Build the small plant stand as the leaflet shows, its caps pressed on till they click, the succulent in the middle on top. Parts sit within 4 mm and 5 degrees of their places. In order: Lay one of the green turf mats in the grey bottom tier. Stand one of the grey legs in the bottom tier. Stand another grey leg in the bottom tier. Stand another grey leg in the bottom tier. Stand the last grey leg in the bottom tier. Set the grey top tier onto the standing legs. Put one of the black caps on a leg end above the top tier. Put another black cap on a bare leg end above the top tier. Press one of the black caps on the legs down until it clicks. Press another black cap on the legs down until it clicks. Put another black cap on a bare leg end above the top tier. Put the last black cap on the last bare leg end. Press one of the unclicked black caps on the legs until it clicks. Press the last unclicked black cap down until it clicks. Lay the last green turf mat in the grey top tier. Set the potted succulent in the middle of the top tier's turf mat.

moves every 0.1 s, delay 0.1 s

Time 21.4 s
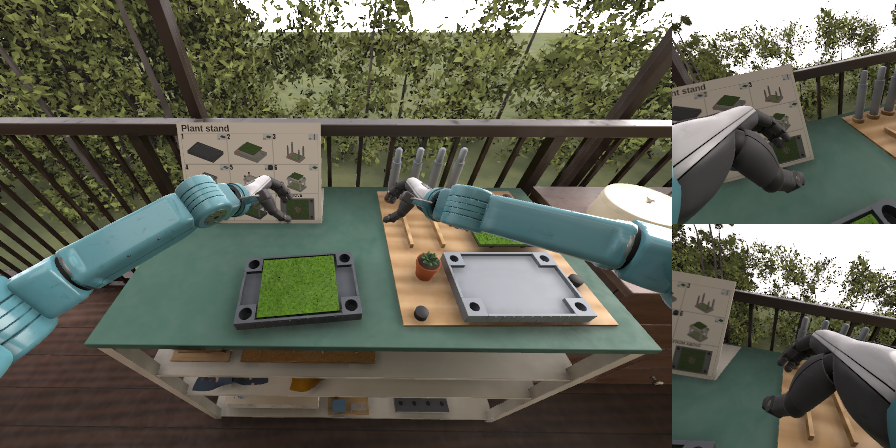C544 R537596372448580531533485593050t515514624i524579625m506579625e609554286 L472596372554581524522514403049t515485624i524421625m506421625e402571284 E500544

R524487518494518511500 L512487522494486489500
R520490515495515509500 L510489518495488491500
R515492511496511507500 L508492513496490493500
R510494508497508504500 L506494509497493495500
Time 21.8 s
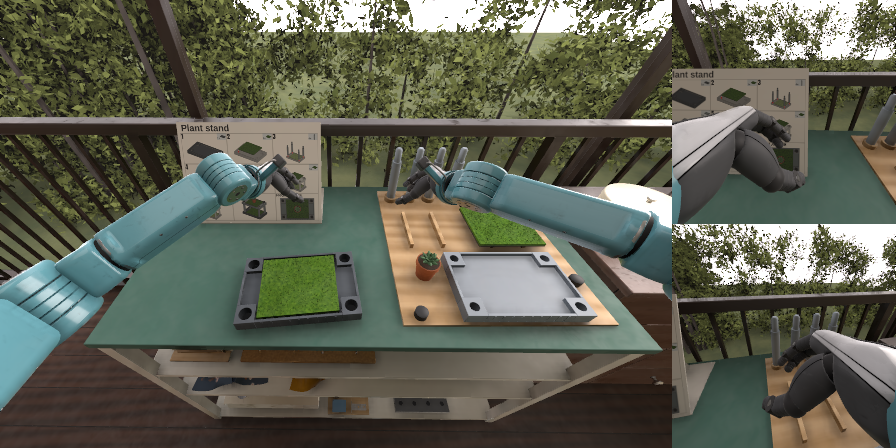C544 R546591379444575537554499584050t515514624i524579625m506579625e609553287 L477591380560575528540502408049t515485624i524421625m506421625e411571289 E500544

R505497504499504502500 L503497505
hold
R500500500500500500500
hold
hold
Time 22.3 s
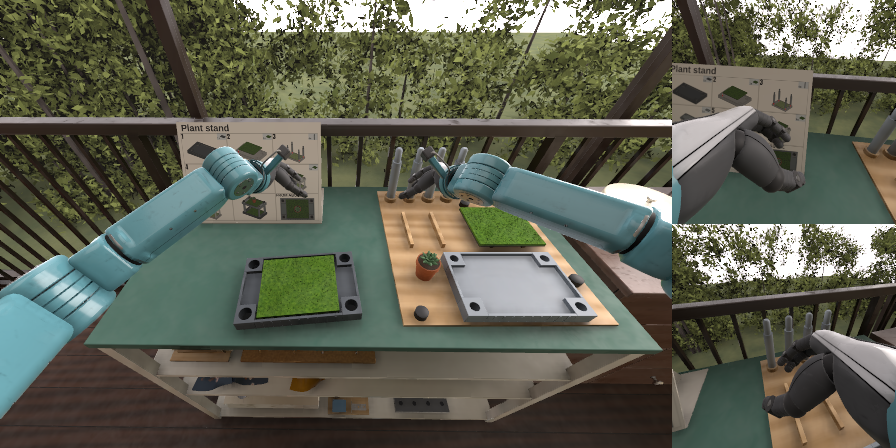C544 R547591380444574538557501582050t515514624i524579625m506579625e608553287 L478590381561574528542500409049t515485624i524421625m506421625e412571290 E500544

B501497500
B505489500
B511478500
B516467500
B520457500
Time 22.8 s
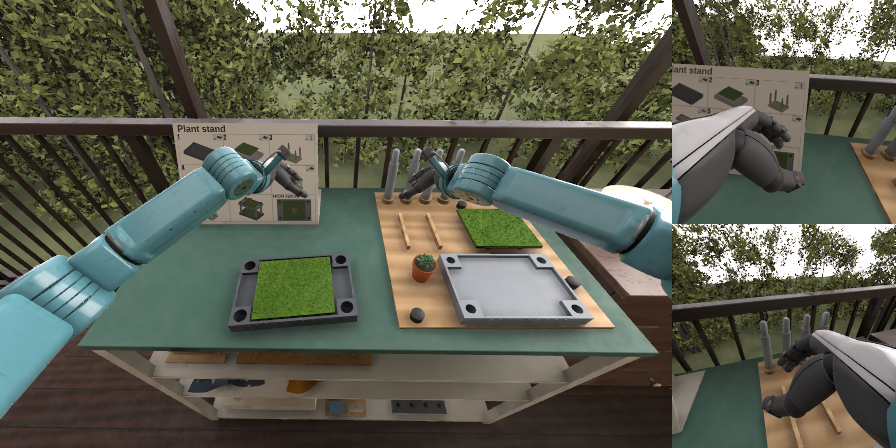C544 R547590380445574538557500582050t515514624i524579625m506579625e609553287 L478590381561574529542500409049t515485624i524421625m506421625e413571290 E500544

B523450500
B526446500
B527443500
B527443500
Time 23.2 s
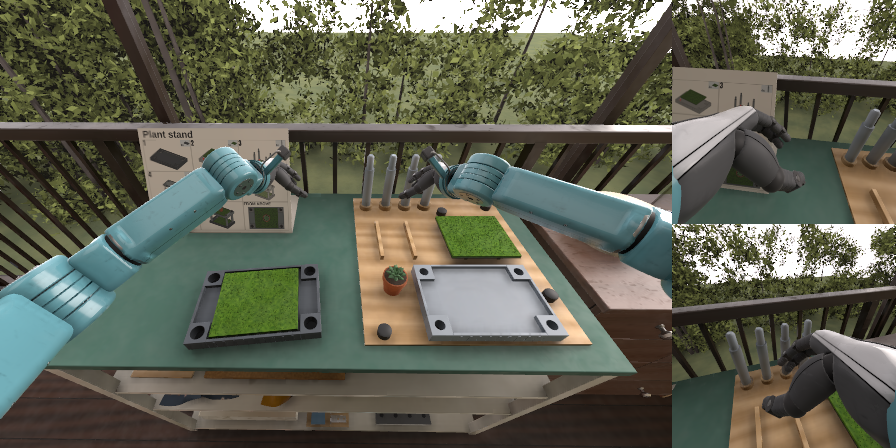C544 R547590380445574538557501582050t515514624i524579625m506579625e612553289 L478590381561574528542500409049t515485624i524421625m506421625e416571292 E500544

B526445500
B524450500
B521457500
B516466500
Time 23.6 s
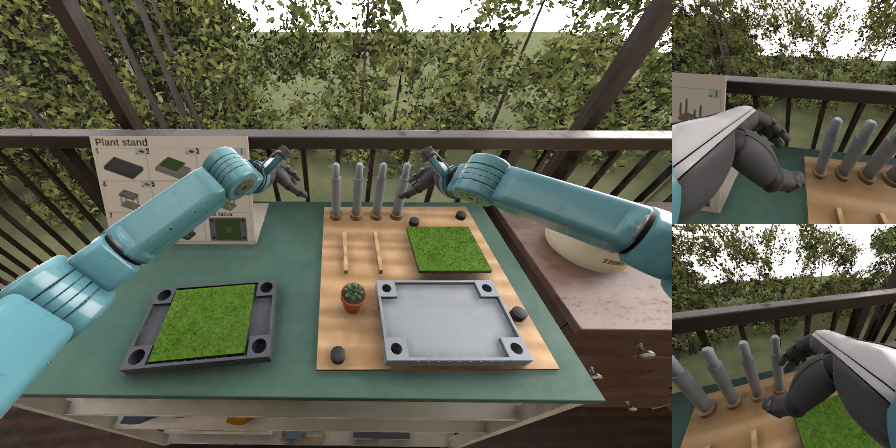C544 R547591380444574538557501582050t515514624i524579625m506579625e610553288 L477590381561574528542500409049t515485624i524421625m506421625e414571291 E500544

B511476500
B506488500
hold
hold
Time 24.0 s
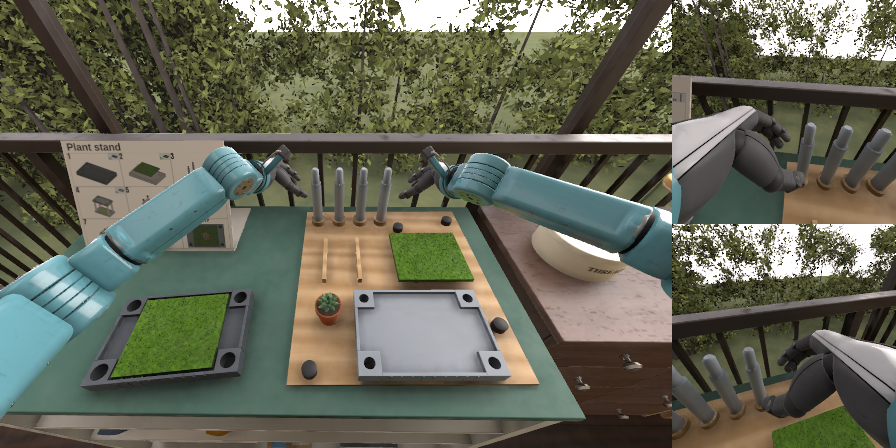C544 R547591380444574538557501582050t515514624i524579625m506579625e608553287 L477590381561574528542500409049t515485624i524421625m506421625e412571290 E500544

hold
hold
hold
hold
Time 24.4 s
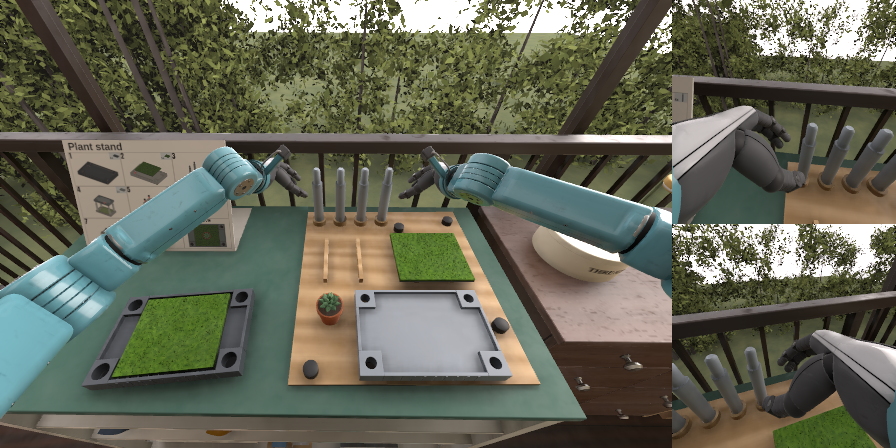C544 R547591380444574538557501582050t515514624i524579625m506579625e608553287 L478590381561574528542500409049t515485624i524421625m506421625e412571290 E500544

hold
R499500512 L499500512
R498501525 L499502524
R494506529 L503507528
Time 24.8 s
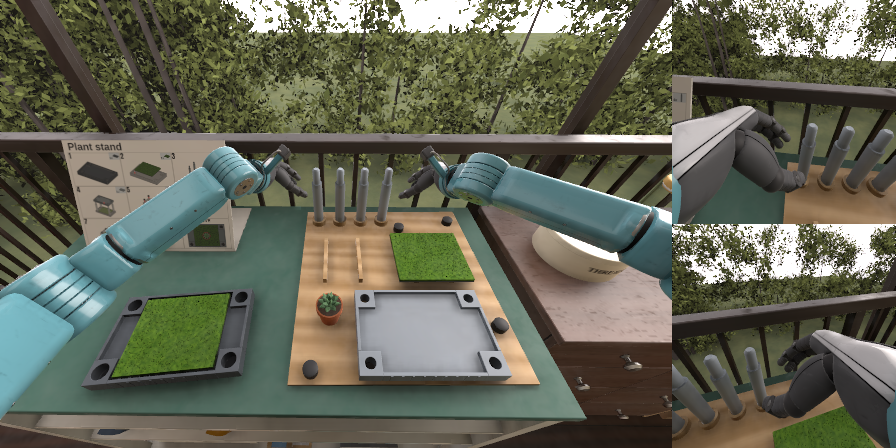C543 R547591383444574538557501582050t515514624i524579625m506579625e605553290 L477590385561574528542500409049t515485624i524421625m506421625e415569292 E500544

R490511524 L508512523
R487516518 L513516515
R485519513 L516519510
R486519510 L515519508
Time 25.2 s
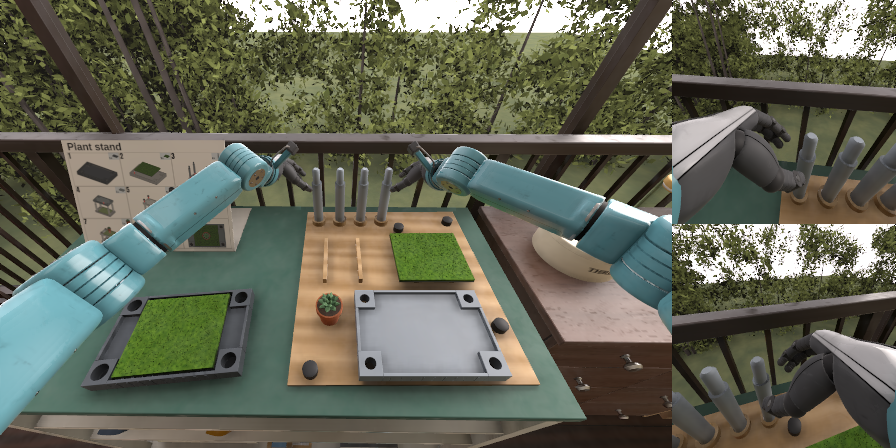C544 R542596393444574537557501582050t515514624i524579625m506579625e595556294 L481596393561574528542500409049t515485624i524421625m506421625e425569295 E500544

R489515508 L512516506
R492511506 L509511504
R494508504 L507508502
R496506502 L504506502
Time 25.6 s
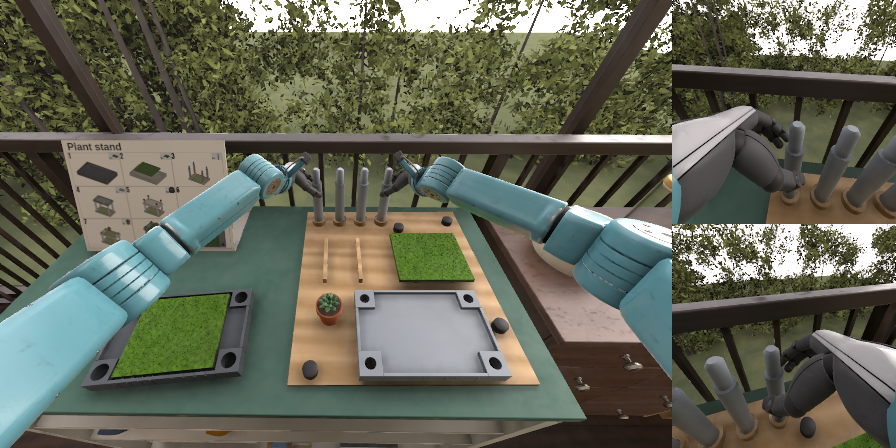C544 R538602396444574538557501582050t515514624i524579625m506579625e590559296 L486602395561574528542500409049t515485624i524421625m506421625e431570296 E500544

R498503501 L503504501
R499501501
hold
hold
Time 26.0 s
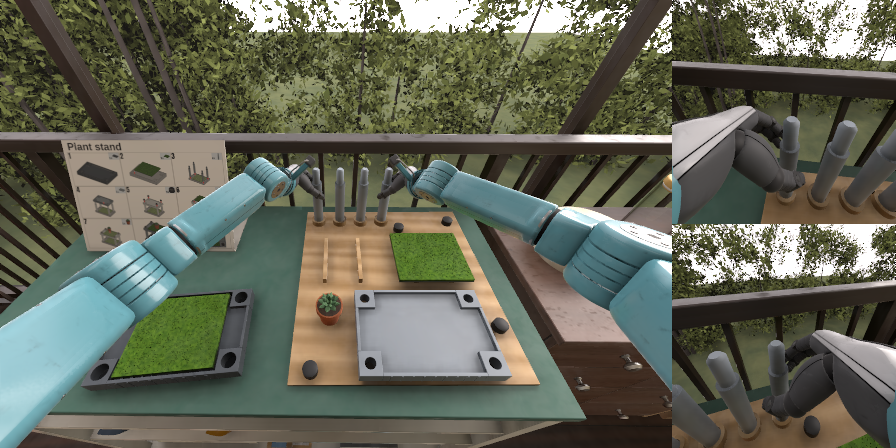C544 R537603396444574538557501582050t515514624i524579625m506579625e589560296 L487603396561574528542500409049t515485624i524421625m506421625e432570296 E500544

hold
hold
Rt500504500i500498500m500497500e501496501 L499500501500499500500t501496500i500503500m500502500
R501500500501500499500t500510500i500492500m500492500 L498501501t501490500i500508500m500508500
Rt500513500i500488500m500488500 Lt500487500i500512500m500512500
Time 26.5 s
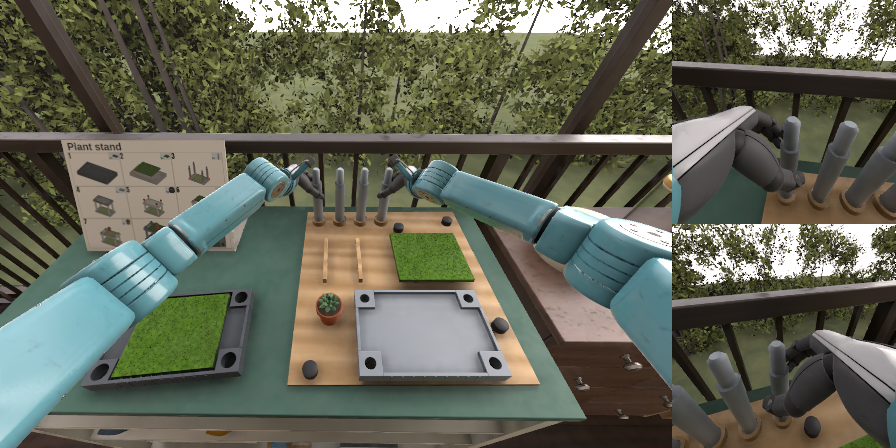C544 R537603396445574538557500582043t515518624i524576625m506576625e589558297 L487603396561574529543500410042t515481625i524424625m506424625e432570296 E500544

Rt500511500i500488500m500488500 Lt500488500i500512500m500512500
Rt500510500i500490500m500490500 Lt500496500i500505500m500505500
Rt500502500i500495500m500495500 Lt500497499
Rt500500499i500500499m500499500 Lt501492498i499503499m500502499
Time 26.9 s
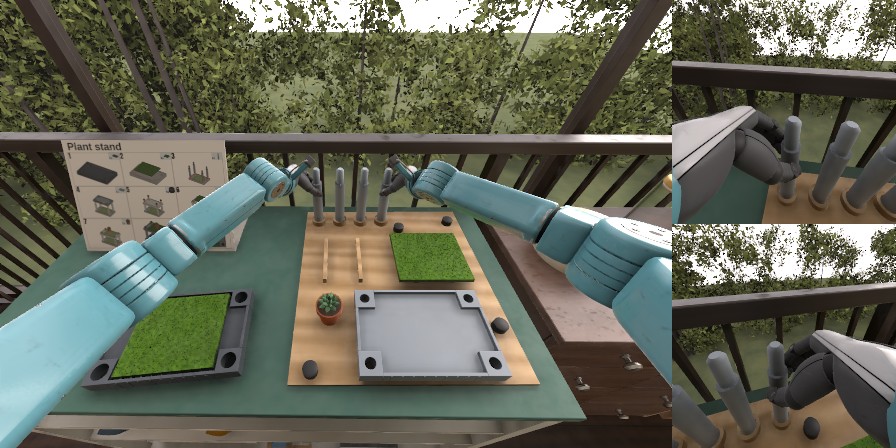C544 R537603396445574538557499582023t515527625i524565626m506565626e589559297 L487603396561574529543500410025t515473625i524433626m506433625e432570296 E500544

Rt501506498i499498499m500497498 Lt501488496i499505498m500504498
Rt501512497i499496499m500495498 Lt501489497m500505498
R499493499t501513497i499495499m500494498 L499493500t501489497i499507498m500506498
R498481498i499494499 L499481498
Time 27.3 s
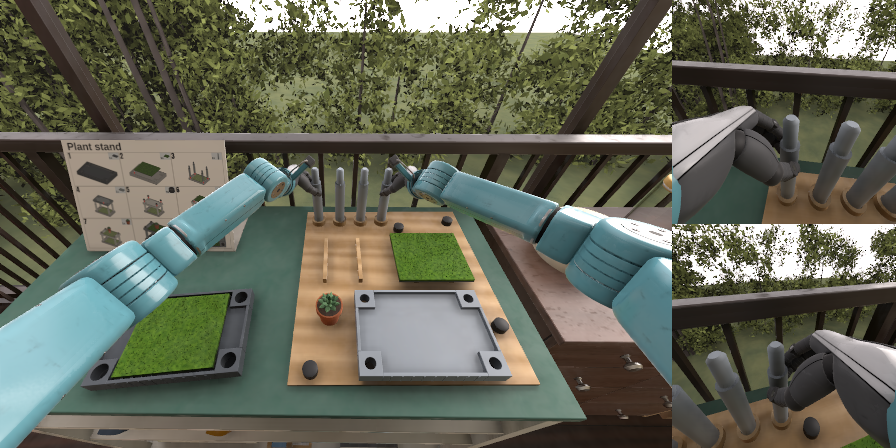C544 R537601396445574538557499582022t515528624i524564625m507565625e589558296 L486601396561574529543500410022t515470624i524434625m506434625e431570296 E500544

R494475492500499500500t501512497m499493497 L492475490e481494499
R486480481500496500500 L481480477500499500500t501489497e465501491
R479488471500494500500 L470487466499498501500e454508483
R474492465500493500500 L465492460499498500500e451511477
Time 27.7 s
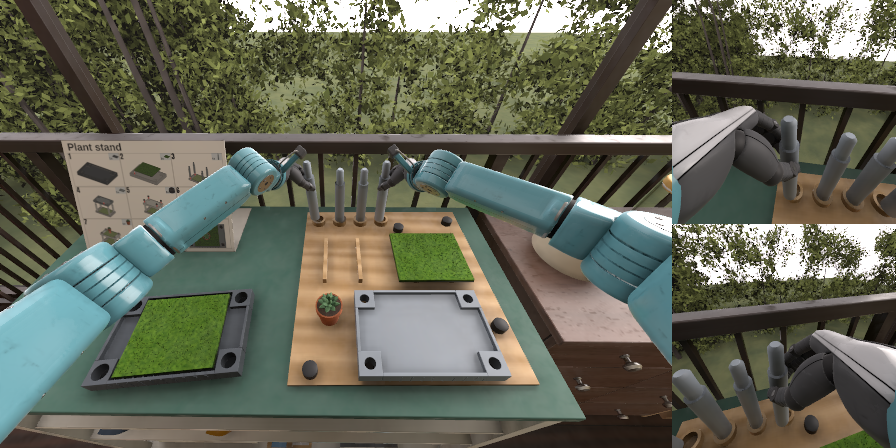C544 R532594389444574536553499585022t515528624i523564625m506565625e594556295 L479594388560574530545500411022t515471624i523434625m506434625e419570293 E500544

R473493464499493500500 L464493458500498500500e451508473
R473493463499493500500 L464493458500498500500
R473493463500493500500 L463493458499498500500
R473493463500493500500e504499498 L463493457
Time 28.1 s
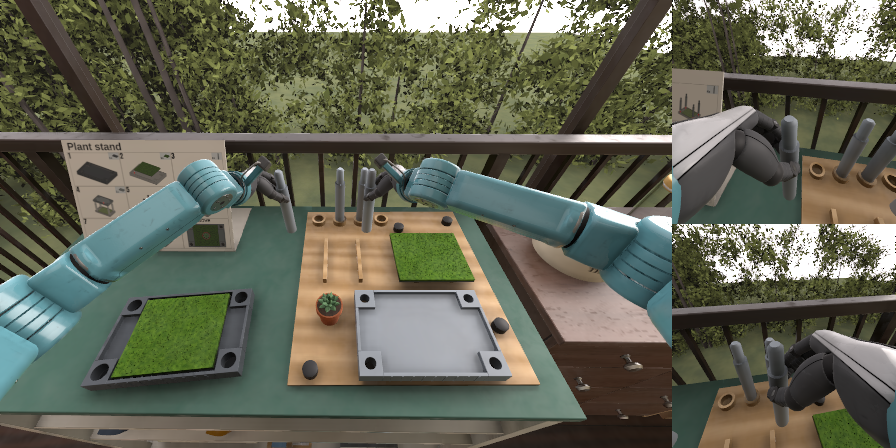C544 R520591373440574530544499590022t515528624i523564625m506565625e597556293 L464591370558575532548500412022t515471624i523434625m506434625e399573280 E500544

R474493465500493500500e502497500 L465493459499499499500
R476494468499494500500 L467494462500498500500
R480495473499495500500 L473495468
R485496479500496500500 L480496476499499500500
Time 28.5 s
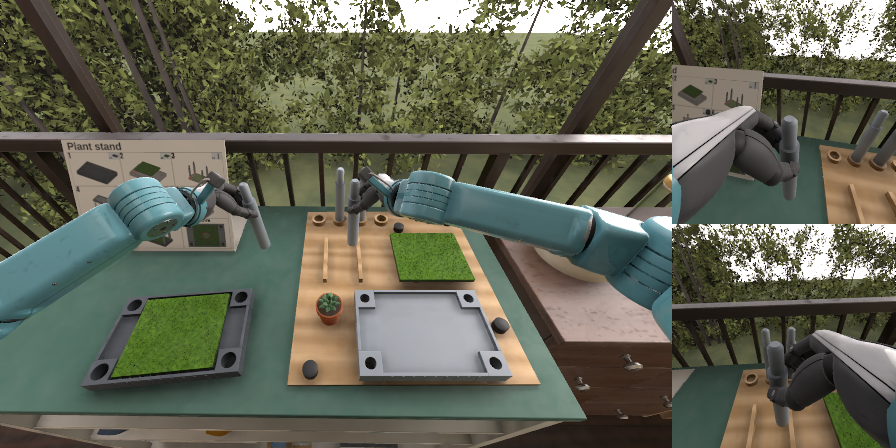C544 R510588359438575525537500593022t515528624i523564625m506565625e597556294 L451588354558575534550501413022t515471624i523434625m506434625e384569266 E500544

R491498487500497500500 L487497485
hold
R499500500
hold
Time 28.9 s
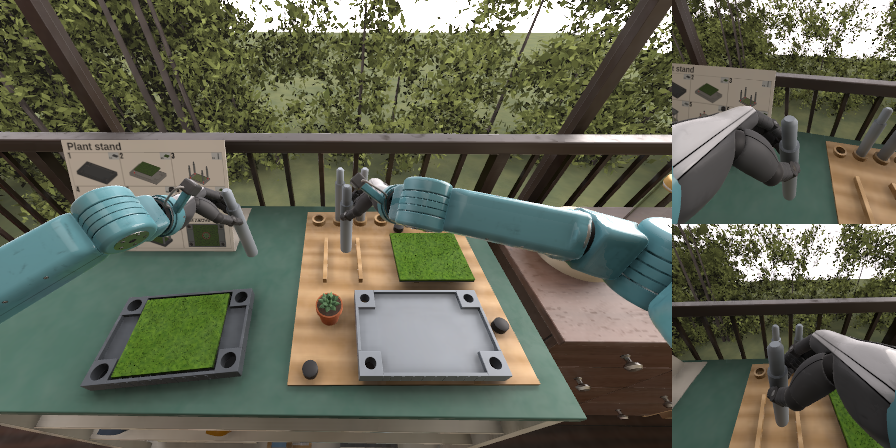C544 R508588356438575523534499594022t515528624i523564625m506565625e597556294 L447587350558575533550499414022t515471624i523434625m506434625e381567262 E500544

hold
B499501500
B497506500
B493516500
B487528500
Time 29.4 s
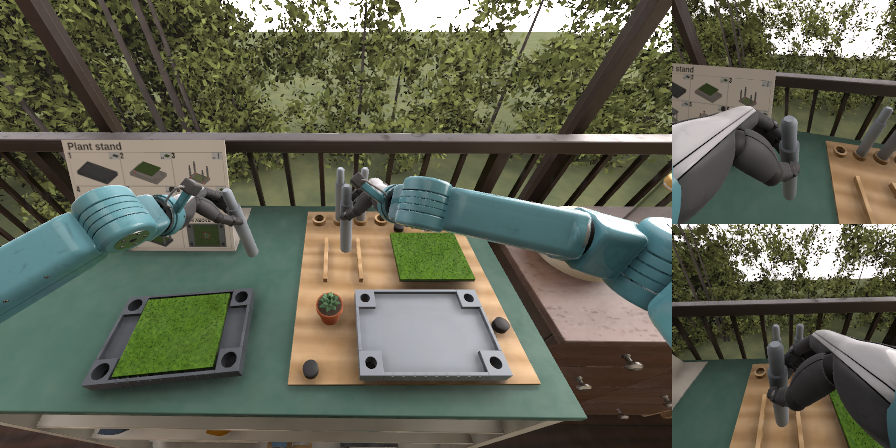C544 R508588356437574523534500594022t515528624i523564625m506565625e595556293 L447587350558575533550499414022t515471624i523434625m506434625e379567262 E500544

B482538500
R498499498500500500500 B478546500
R499499499 B475552500
B473556500
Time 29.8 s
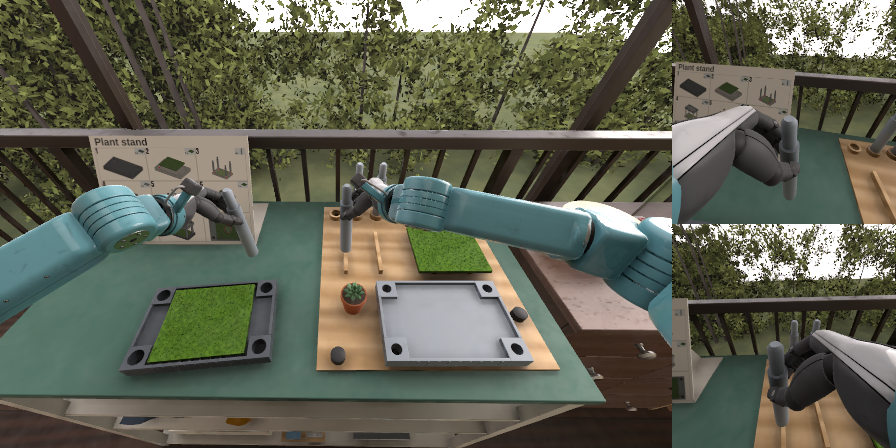C544 R508588356437574523534500594022t515528624i523564625m506565625e594556292 L447587350558575533550499414022t515471624i523434625m506434625e378567261 E500544

B472557500
B473556500
B475552500
B478546500
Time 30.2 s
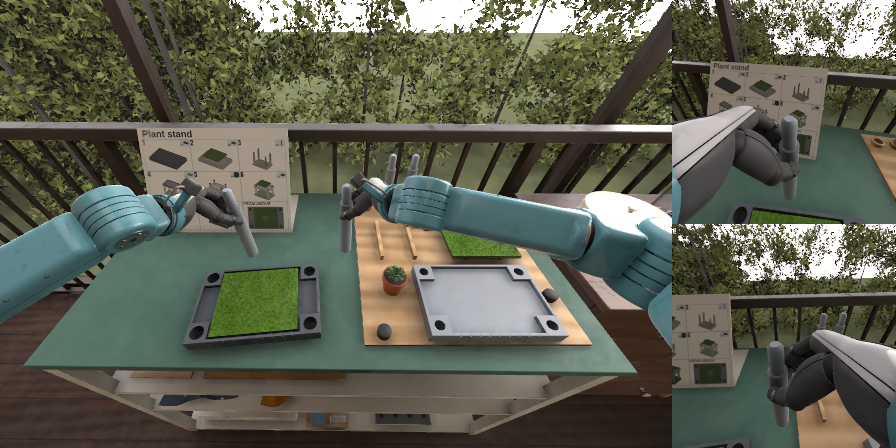C543 R508588356437574523534500594022t515528624i523564625m506565625e595556293 L448587351558575533550499414022t515471624i523434625m506434625e378567261 E500544

B482538500
B486529500
B491518500
B497507500
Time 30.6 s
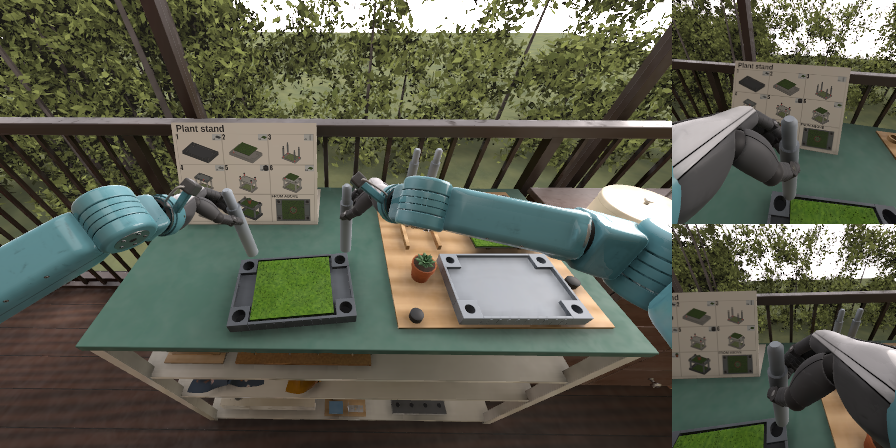C543 R508588356438575523534500594022t515528624i523564625m506565625e597556294 L448587351558574533550499414022t515471624i523434625m506434625e381567262 E500544

hold
hold
hold
hold
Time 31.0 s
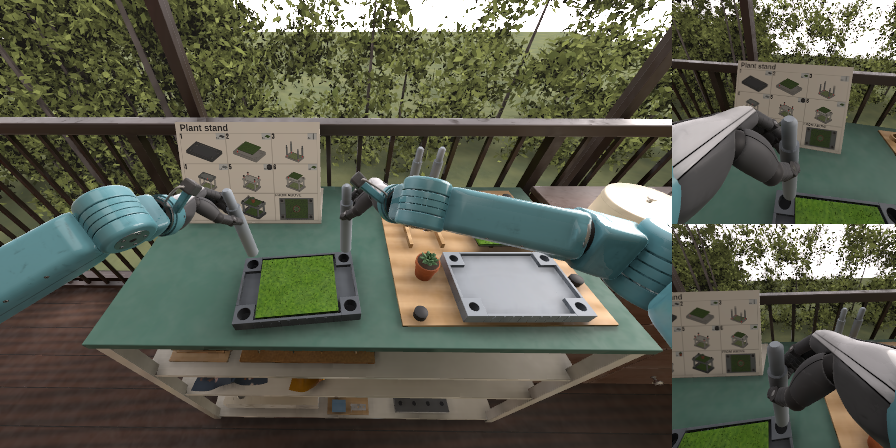C544 R508588356437574523534500594022t515528624i523564625m506565625e597556293 L447587350558575533550499414022t515471624i523434625m506434625e381567262 E500544

hold
Rt500512497i500494498m500494498
hold
hold
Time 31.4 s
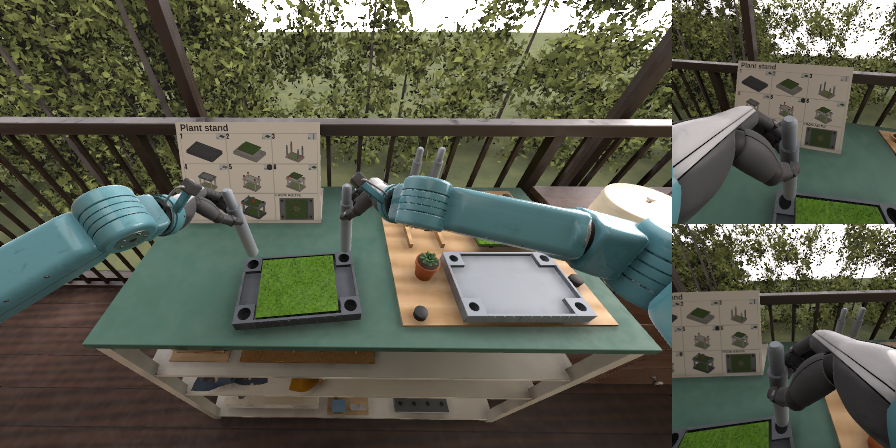C544 R508588356437574523534500594021t515528624i524564625m506565625e597556294 L447587350558575533550499414022t515471624i523434625m506434625e381567262 E500544

R499508500 L500509499500500502500
R499516500501500501500 L499517498500500503500
R499517500 L499516498500500503500
R499511500 L499510499
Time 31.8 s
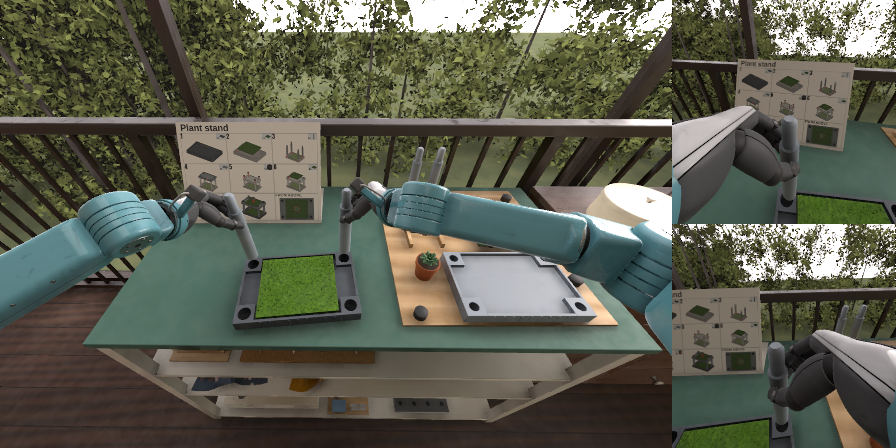C544 R507592356437574523534499594021t514528624i524564625m506565625e597559293 L447592350556576533550501414022t515471624i523434625m506434625e381569262 E500544

R499506500 L500507499500500502500
R500505500 L500505499
R500503500 L500503499
hold
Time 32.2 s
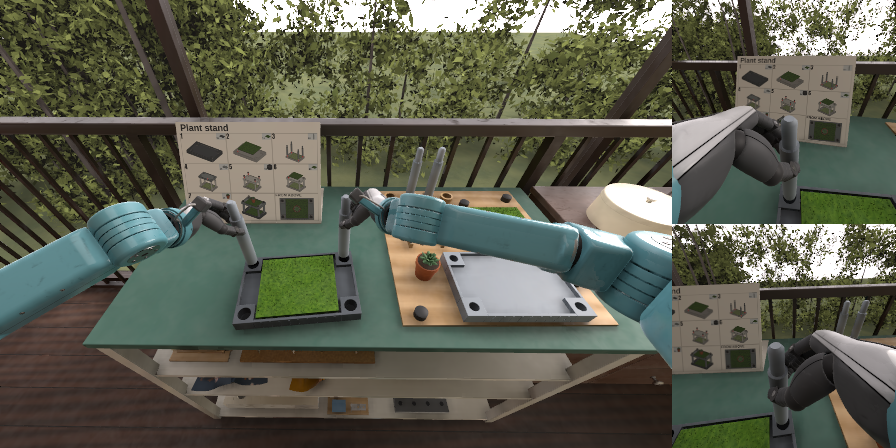C544 R507595356437574524534499594021t514528624i524564625m506565625e596561292 L447595350554577533550502414022t515471624i523434625m506434625e381570261 E500544

hold
R500500500
hold
Rt502512497
hold
R500502500499500500500 L500502501
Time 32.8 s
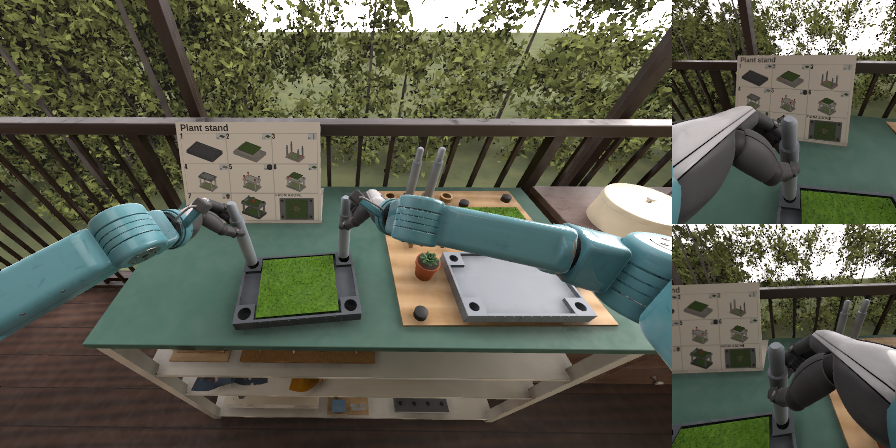C544 R507595356437574524534499594021t515528624i524564625m506565625e596561292 L447595350554577533550502414022t515471624i523434625m506434625e381570261 E500544

R500505500497500500500 L501505501499500500500
R500507500497499500500 L501508501
R500508500 L501509500
R501510500 L500510500
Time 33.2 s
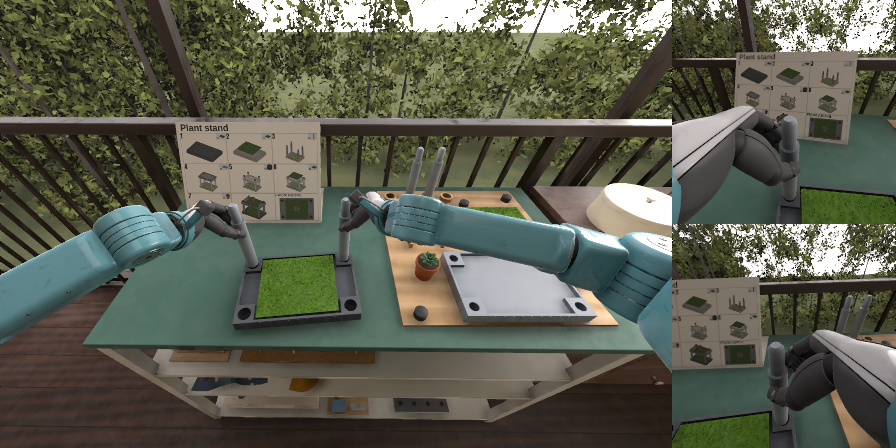C544 R507598356437574521533502594022t515528624i524564625m506565625e596561292 L447598350554578532550501414022t515471624i523434625m506434625e382571261 E500544

R501511500 L500511500
R500512500e499503500 L500512500
R499512500 L500512500
R500509500 L500509500
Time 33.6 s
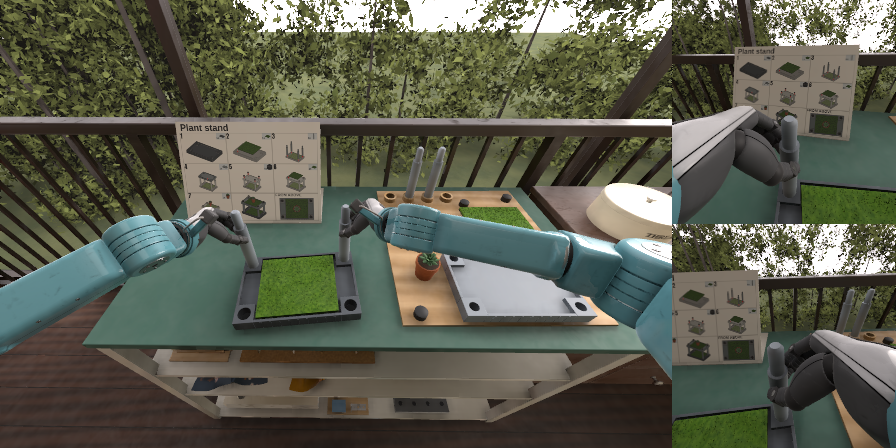C544 R507602356436574521533502594022t515528624i524564625m506565625e596563292 L447602350554578532550501414022t515471624i523434625m506434625e383573260 E500544

L500504500
L500501499
hold
hold
Rt501509498i499496499m500496499 Lt500492498i500504499
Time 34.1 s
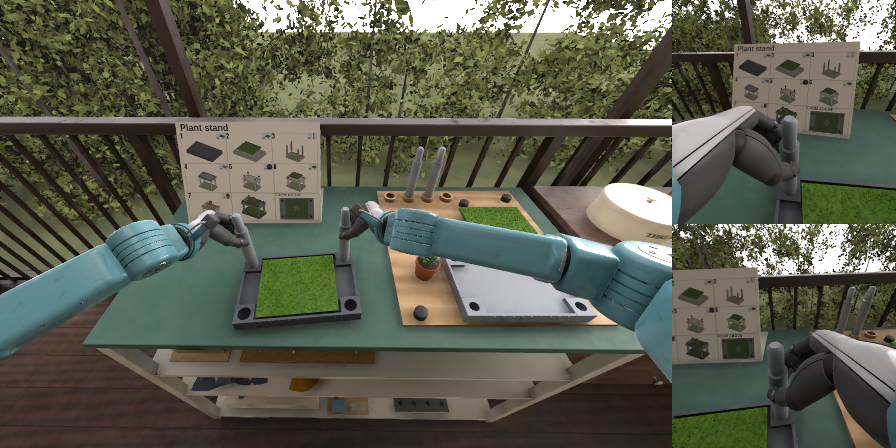C544 R507603356437574521533502594022t515527624i524564625m506565625e596563292 L447603350554578532550501414023t515471624i524434625m506434625e383573260 E500544

R500500500t500503500i500499500m500499500 L500500500t500497500i500501500m500502500
R501500500t500499500i500501500m500501500 L499499500t500501500i500499500m500499500
R501499500t500499500i500501500m500501500 Lt500501500i500499500
Rt500498500i500502500m500502500 L499499500t500502500i500498500m500498500
R502497499t500498500i500502500m500503500 L498497499t500502500i500497500m500497500
R508490497t500495500i500507500m500506500 L493489496t500506500i500494500m500494500
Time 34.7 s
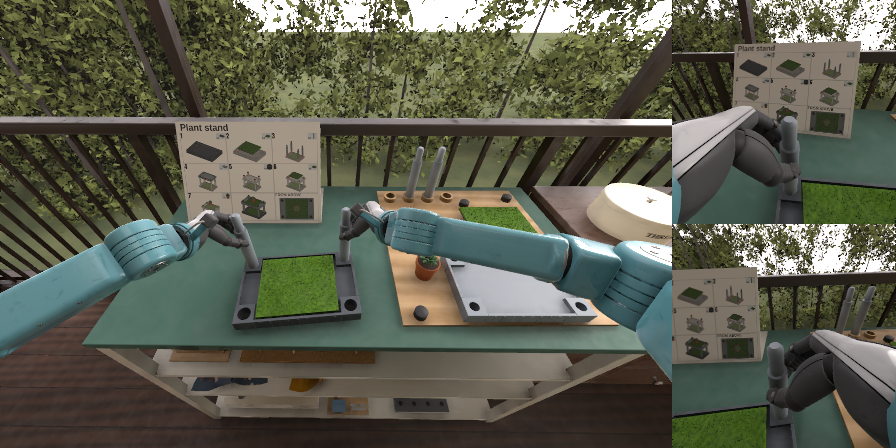C544 R508603356437574521533502594027t515525624i524566625m506567625e597563291 L447603349554578532550501414027t515473624i524431625m506431625e382573260 E500544

R516480495t500490500i500512500m500511500 L487480492t500511500i500490500m500490500
R521473494t500491500i500511500m500510500 L484472490t500510500
R522468495 L486467492t500507500m500495500e486475493
R518463501500501499500 L497462500m500498500
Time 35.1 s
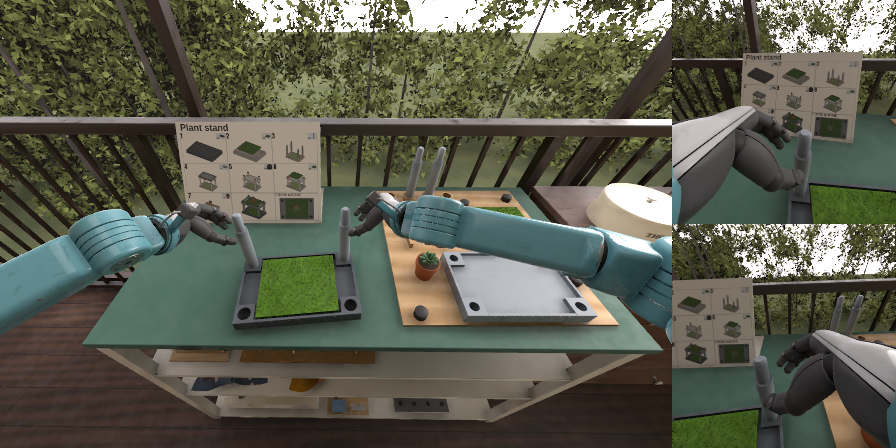C544 R516593354437574521533502594048t515515624i524578625m506579626e604558289 L441592346554578533550501414047t515484624i524422625m506422625e377565256 E500544

R512460508e507474502 L510460509500501500500
R507463515500501500500 L524464519500502499500
R506468520500502500500 L532470526
R505480524500502500500 L541482531500502499500
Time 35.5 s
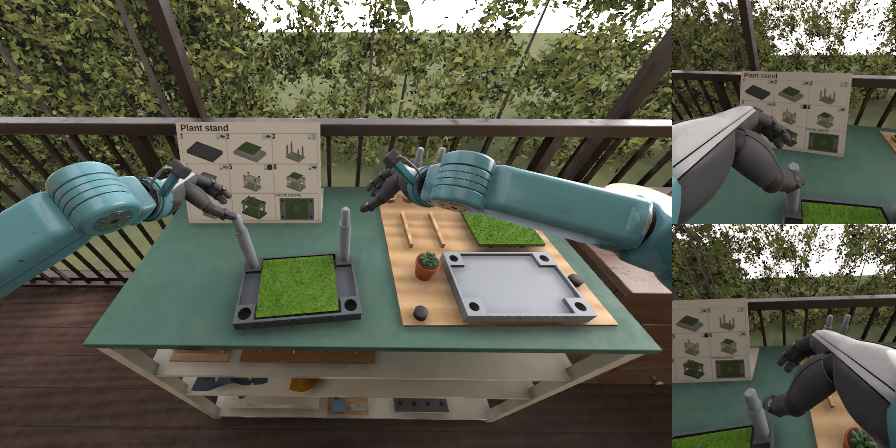C544 R520577359437575522536502593049t515515624i524579625m506579626e605549290 L449577353555577532549501413049t515485624i524421625m506421625e383564269 E500544

R505492527501502500500 L546492535500502498500
R505499528501503500500i499500500 L548499536501502498500e542505539
R505502527501503500500 L547502536501502498500
R504510525501502500500e491502505 L543510533501502499500
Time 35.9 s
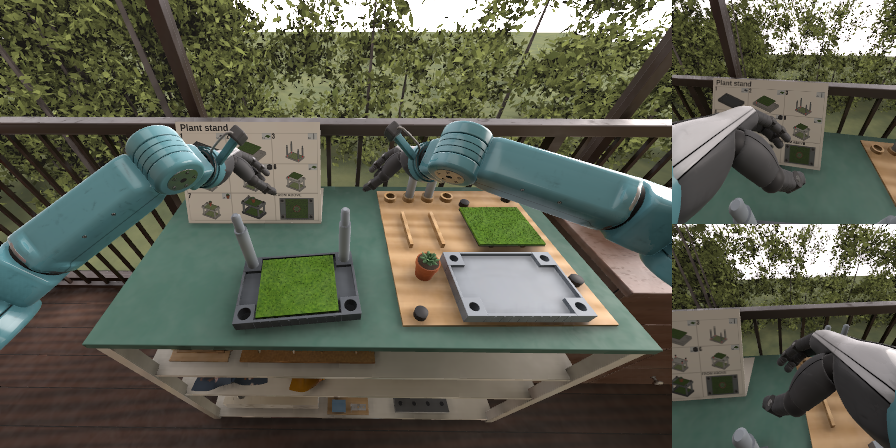C544 R522575370438575525539501592049t515515624i524579625m506579626e601548293 L469575368558576530546500411049t515485624i524421625m506421625e401566285 E500544

R504519522501502500500e491506504 L538520529501502499500
R504527518501502500500e492511503 L530528523501502499500
R503530513 L522531518
R502525509501501500500 L515527512501500499500
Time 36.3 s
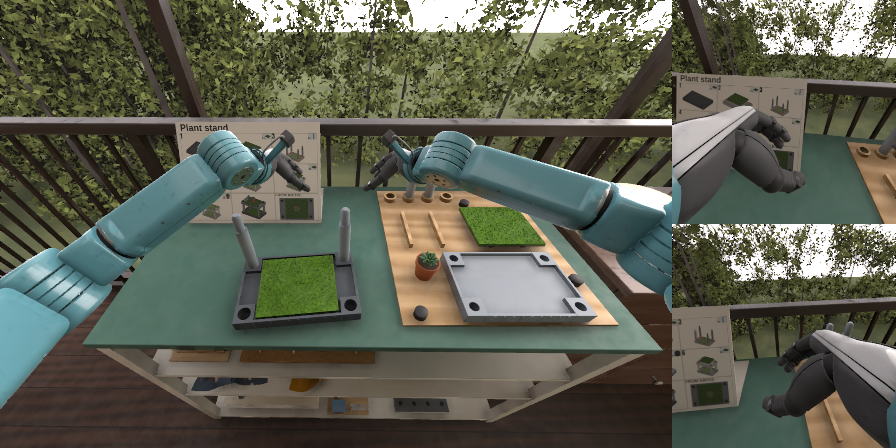C544 R523585378439574527541500591050t515514624i523579625m506579626e598551294 L482585378560575528543499410049t515485624i524421625m506421625e414569291 E500544

R501518506 L510518508501500499500
R500509503500501500500 L505510504
hold
L500501500
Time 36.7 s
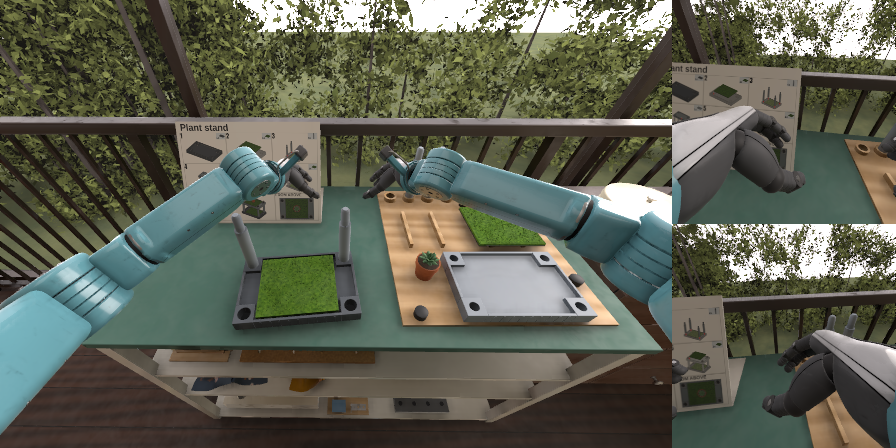C544 R524590380439574528542500591050t515514624i523579625m506579626e596554294 L485590380560575528543500410049t515485624i524421625m506421625e417571292 E500544

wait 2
B501499500
B503493500
B507484500
B512473500
